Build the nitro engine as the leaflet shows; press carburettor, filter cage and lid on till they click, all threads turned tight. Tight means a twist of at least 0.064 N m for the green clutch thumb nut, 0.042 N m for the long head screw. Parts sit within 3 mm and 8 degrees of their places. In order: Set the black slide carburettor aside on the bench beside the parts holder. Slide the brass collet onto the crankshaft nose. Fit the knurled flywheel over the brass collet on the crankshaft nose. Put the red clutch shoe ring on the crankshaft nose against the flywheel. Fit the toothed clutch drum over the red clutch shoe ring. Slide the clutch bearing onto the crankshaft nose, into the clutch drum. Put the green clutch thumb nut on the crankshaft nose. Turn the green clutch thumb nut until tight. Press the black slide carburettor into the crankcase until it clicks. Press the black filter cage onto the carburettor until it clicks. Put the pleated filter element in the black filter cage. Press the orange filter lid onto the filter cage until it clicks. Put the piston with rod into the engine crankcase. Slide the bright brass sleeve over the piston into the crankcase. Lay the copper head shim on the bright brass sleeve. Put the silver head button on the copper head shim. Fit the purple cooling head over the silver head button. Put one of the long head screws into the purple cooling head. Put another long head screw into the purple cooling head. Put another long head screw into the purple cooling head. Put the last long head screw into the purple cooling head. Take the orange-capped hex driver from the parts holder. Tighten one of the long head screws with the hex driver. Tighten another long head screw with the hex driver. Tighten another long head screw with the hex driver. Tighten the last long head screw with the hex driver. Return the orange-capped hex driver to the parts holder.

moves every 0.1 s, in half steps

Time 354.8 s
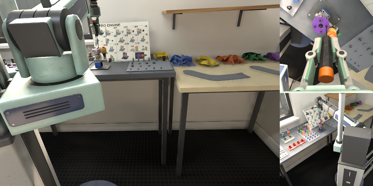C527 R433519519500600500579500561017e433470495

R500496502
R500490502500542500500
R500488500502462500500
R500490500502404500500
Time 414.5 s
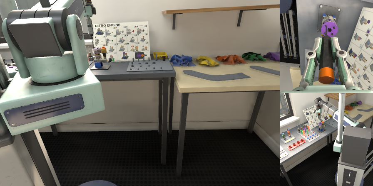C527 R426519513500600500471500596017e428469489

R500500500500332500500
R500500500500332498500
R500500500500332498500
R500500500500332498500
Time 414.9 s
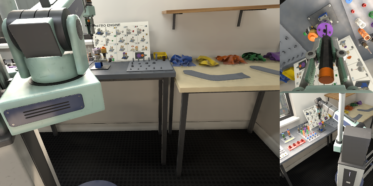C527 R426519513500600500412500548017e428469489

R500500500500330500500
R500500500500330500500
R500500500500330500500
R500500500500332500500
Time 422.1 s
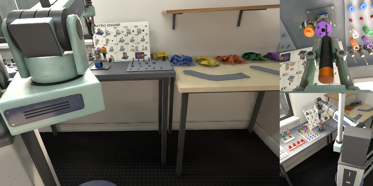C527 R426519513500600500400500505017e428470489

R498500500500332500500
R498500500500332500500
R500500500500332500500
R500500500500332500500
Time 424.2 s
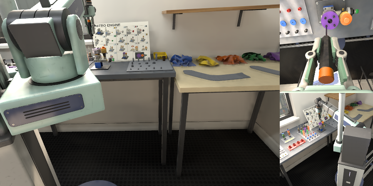C527 R426519513500600500599500489017e428470489

R500512502500520500500
R500512502500560500500
R500508500500606500500
R500506500500642500500
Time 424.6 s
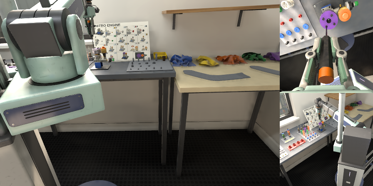C527 R426520513500600500591500458017e428470489

R500506500500660500500
R500506500500668500500
R500506500500670500500
R500506500500672500500
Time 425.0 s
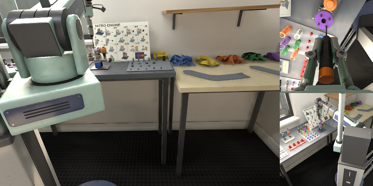C527 R426520513500600500526500403017e428470489

R500506500500672500500
R500506500500672500500
R500506500500670500500
R500506500500670500500
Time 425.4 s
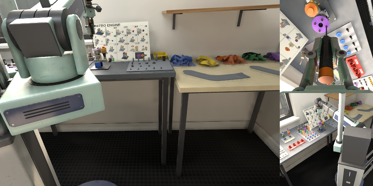C527 R426520513500600500441500419017e428470489

R500506500500670500500
R500506500500672500500
R500506500500672500500
R500506500500672500500
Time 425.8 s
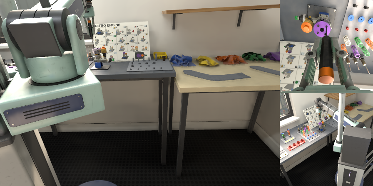C527 R426520513500600500400500496017e428470489

R500506500500672500500
R500506500500672500500
R500506500500672500500
R500506500500672500500
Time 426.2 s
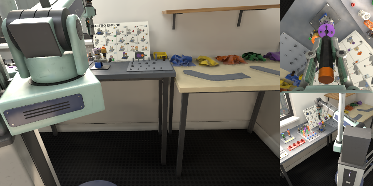C527 R426520513500600500435500576017e428470489

R500506500500672500500
R500506500500672500500
R500506500500672500500
R500506500500670500500
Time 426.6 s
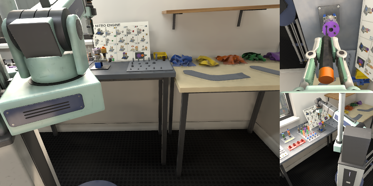C527 R426520513500600500519500598017e428470489

R500506500500670500500
R500506500500670500500
R500506500500662500500
R500500500
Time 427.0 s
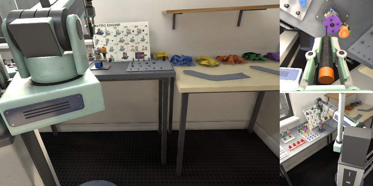C527 R426520513500600500587500549017e428470489

R500494500500544500500
R500494500500462500500
R500494500500400500500
R500496500500360500500
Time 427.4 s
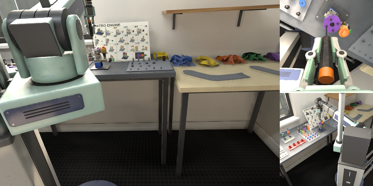C527 R426519513500600500578500562017e428470489

R500498500500342500500
R500498500500336500500
R500500500500334500500
R500500500500332500500
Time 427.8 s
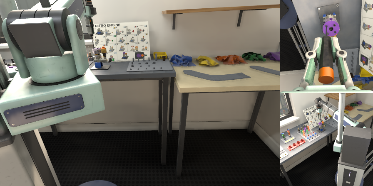C527 R426519513500600500504500600017e428470489

R500500500500332500500
R500500500500332500500
R500500500500332500500
R500500500500332500500
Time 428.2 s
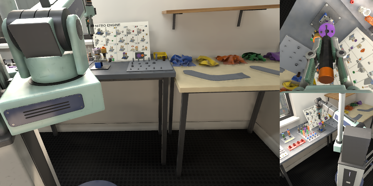C527 R426519513500600500425500566017e428470489

R500500500500332500500
R500500500500330500500
R500500500500330500500
R500500500500330500500
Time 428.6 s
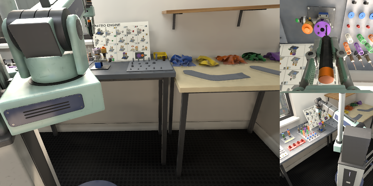C527 R426519513500600500401500483017e428470489

R500500500500332500500
R500500500500332500500
R500500500500332500500
R500500500500332500500
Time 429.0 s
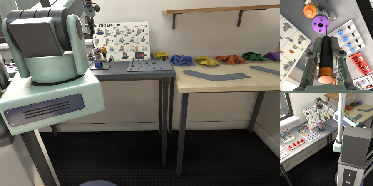C527 R426519513500600500451500413017e428470489

R500500500500332500500
R500500500500332500500
R500500500500330500500
R500500500500330500500
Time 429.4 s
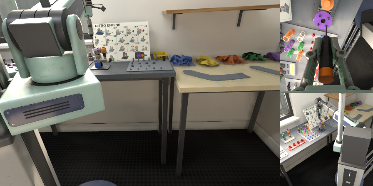C527 R426519513500600500537500407017e428470489

R500500500500330500500
R500500500500332500500
R500500500500340500500
R500498500500382500500
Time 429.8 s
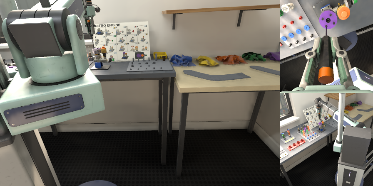C527 R426519513500600500595500468017e428470489

R500498500500428500500
hold
R500500500
hold
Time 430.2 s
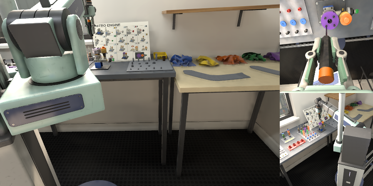C527 R426519513500600500599500489017e428470489

hold
R500506502500506500500
R500512502500520500500
R500512502500562500500
R500508500500606500500
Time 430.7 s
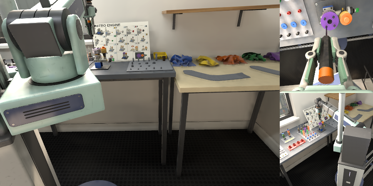C527 R426520513500600500598500480017e428470489

R500508500500642500500
R500508500500660500500
R500508500500668500500
R500508500500670500500
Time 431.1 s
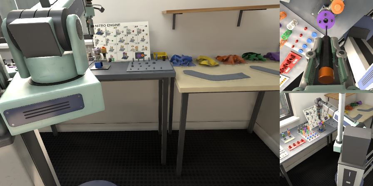C527 R426520513500600500565500424017e428470489

R500508500500670500500
R500508500500672500500
R498508500500672500500
R498508500500672500500
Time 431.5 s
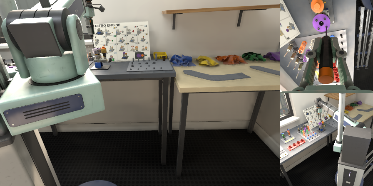C527 R426520513500600500482500402017e428470489

R498508500502672500500
R500508500502668500500
R500508500502648502500
R500508502500626502500
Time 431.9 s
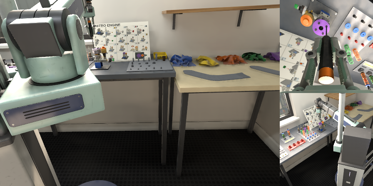C527 R426520513501600500412501453017e428470489

R500508502500608502500
R500508502500600500500
R500508500500596500500
R500508500500594500500
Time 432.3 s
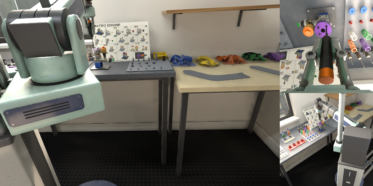C527 R426520513500600500400500509017e428470489

R500508500500594500500
R500508500500590500500
R500508500500576500500
R500508500500558500500
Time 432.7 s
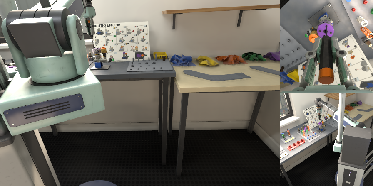C527 R426520513500600500416500554017e428470489

R500508500500544500500
R500508500500536500500
R500508500500532500500
R500508500500534500500
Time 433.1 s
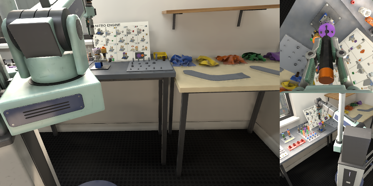C527 R426520513500600500433500574017e428470489

R500508500500550500500
R500508500500566500500
R500508500500582500500
R500508500500588500500
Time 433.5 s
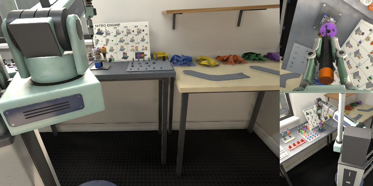C527 R426520513500600500458500591017e428470489

R500508500500592500500
R498508500500594500500
R498508500500594500500
R498508500500594500500
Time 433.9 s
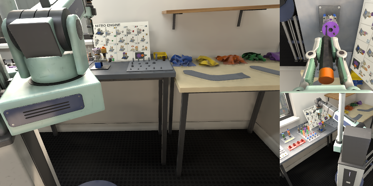C527 R426520513500600500505500600017e428470489

R500508500500594500500
R500508500500594500500
R500508500500594500500
R500508500500592500500
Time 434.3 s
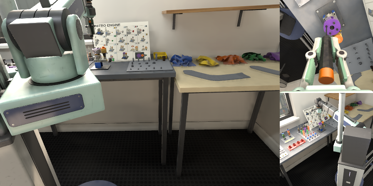C527 R426520513500600500551500586017e428470489

R500508500500592500500
R500508500500592500500
R500508502500590500500
R500508502500584500500
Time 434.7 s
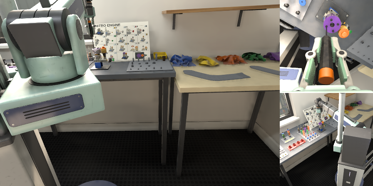C527 R426520513500600500585500552017e428470489

R500508502500560500500
hold
R500508500502516500500
hold
